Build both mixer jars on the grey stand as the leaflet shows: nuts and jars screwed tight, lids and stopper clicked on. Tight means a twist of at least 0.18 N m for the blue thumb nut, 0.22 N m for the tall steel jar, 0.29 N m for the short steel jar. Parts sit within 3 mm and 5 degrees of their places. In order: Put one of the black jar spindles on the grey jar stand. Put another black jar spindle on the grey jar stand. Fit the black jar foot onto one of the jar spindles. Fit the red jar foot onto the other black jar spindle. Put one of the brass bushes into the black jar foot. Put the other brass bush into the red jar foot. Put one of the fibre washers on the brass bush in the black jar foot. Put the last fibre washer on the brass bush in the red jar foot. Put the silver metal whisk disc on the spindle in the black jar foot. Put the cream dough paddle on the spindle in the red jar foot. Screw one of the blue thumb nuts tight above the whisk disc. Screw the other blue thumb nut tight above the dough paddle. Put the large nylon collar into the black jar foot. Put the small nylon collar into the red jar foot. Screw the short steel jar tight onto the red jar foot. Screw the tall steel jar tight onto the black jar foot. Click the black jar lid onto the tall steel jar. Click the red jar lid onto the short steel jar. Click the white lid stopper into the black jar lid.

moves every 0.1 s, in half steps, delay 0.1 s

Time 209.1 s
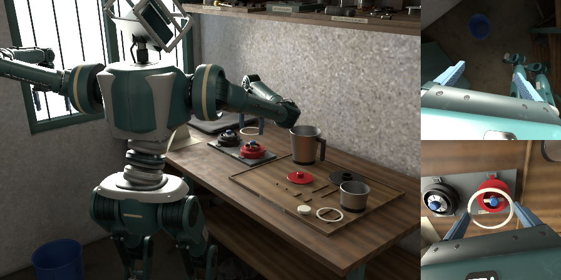C522 R538662683501600499572499430097e560619617 L339623654500600500600500495110e322559582

R440520588502484501500
R442532585502484501500
R446542580503484500500
R452548572503484500500
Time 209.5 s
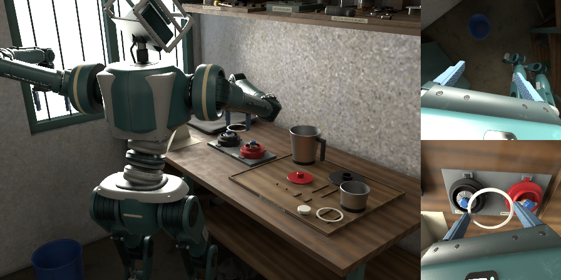C522 R525667702500600499580499440097e545619633 L339623654500600500600500495110e322559582

R468550551503490500500
R481546529502494501500
R493530512
hold
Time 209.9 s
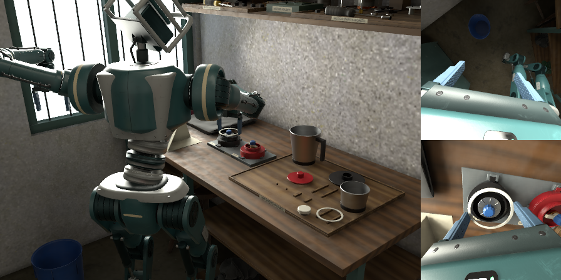C522 R519676711500600499584499446097e535619639 L339623654500600500600500495110e322559582

hold
hold
hold
R501504498
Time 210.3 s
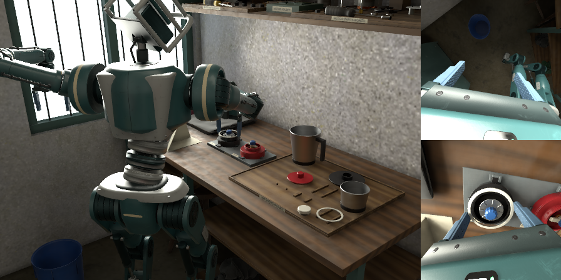C522 R519677711500600500584500446097e535619639 L339623654500600500600500495110e322559582

R501504498500492500500
R500504500500478500500
R500504500500466500500
R500506500500464500500
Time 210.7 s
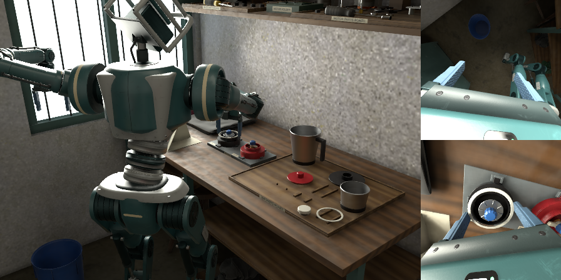C522 R519678711500600499591500459097e536619639 L339623654500600500600500495110e322559582

R500504500500464500500
R500504500500464500500
R500506500500462500500
R502508501500462500500
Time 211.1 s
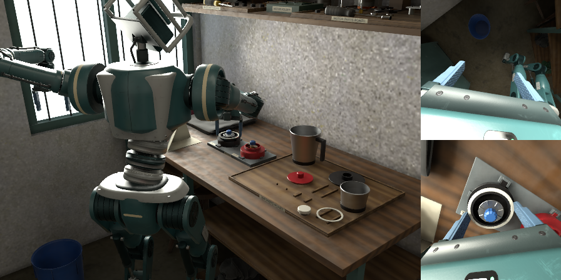C522 R519679711500600499599499485097e536619639 L339623654500600500600500495110e322559582

R502508501500472500500
R500510500
R498508499
R498506499500500500500
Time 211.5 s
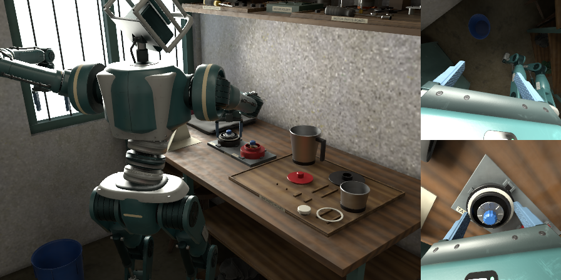C522 R519681711501600499600499498097e535619639 L339623654500600500600500495110e322559582

hold
R500502500
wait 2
R500500500500500500510
hold
